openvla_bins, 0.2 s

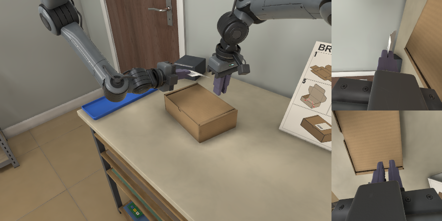R 177 -69 794, -1 73 69, 86 -34 37, 12. L 75 -140 913, 78 -22 59, -10 89 45, 0. Base. Camera 560, -8 -82 -57

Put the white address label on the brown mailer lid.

128 128 128 128 128 128 33 131 149 100 128 138 135 0 128 128 128
